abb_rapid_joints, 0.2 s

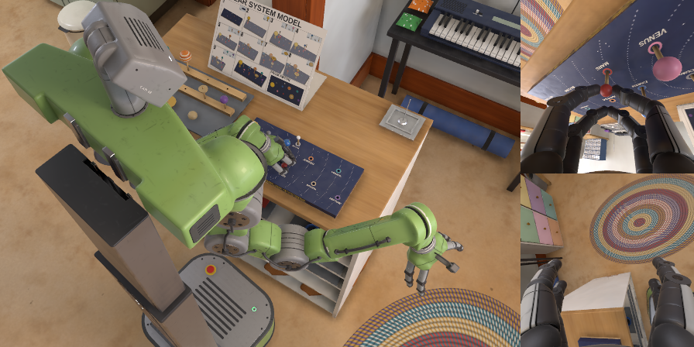R joints 52 -10 54 85 132 132 -94, 378 -574 1076, 26 -33 -91, -96 6 -29, 126, tips 18 -74 147, 18 74 147, -18 74 147, -18 -74 147. L joints -33 -15 17 108 151 94 68, 444 -37 930, 44 -28 -85, 47 88 -5, 13, tips 18 13 146, 18 -17 146, -18 -4 146, -18 6 146. Torso joints 815. Base. Camera -215 -575 2260, 36 37 -85, 67 -74 -3
T_ROB_R: MoveAbsJ [51.6,-9.8,54.0,85.1,131.7,131.8,-93.8], vmax, fine, tool0;
T_ROB_R: g_MoveTo 126.1;
T_ROB_R: Set_thumb [18.4,-73.8,146.7];
T_ROB_R: Set_index [18.4,73.7,146.7];
T_ROB_R: Set_middle [-18.4,73.7,146.7];
T_ROB_R: Set_ring [-18.4,-73.7,146.7];
T_ROB_L: MoveAbsJ [-33.2,-14.6,17.2,107.9,151.0,94.4,67.7], vmax, fine, tool0;
T_ROB_L: g_MoveTo 13.1;
T_ROB_L: Set_thumb [18.2,12.6,146.4];
T_ROB_L: Set_index [18.4,-16.5,146.0];
T_ROB_L: Set_middle [-18.4,-4.0,145.7];
T_ROB_L: Set_ring [-18.4,6.4,145.7];
Set_torso [814.6];
Set_base [0.0,0.0,0.0];

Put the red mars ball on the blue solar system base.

T_ROB_L: MoveAbsJ [-33.1,-14.6,16.9,107.7,151.4,93.6,68.0], vmax, fine, tool0;
T_ROB_L: g_MoveTo 0.0;
T_ROB_L: Set_thumb [18.3,-2.6,139.6];
T_ROB_L: Set_index [18.4,6.0,136.3];
T_ROB_L: Set_middle [-18.4,16.7,133.7];
T_ROB_L: Set_ring [-18.4,-14.4,134.4];
Set_base [-0.1,0.0,0.0];
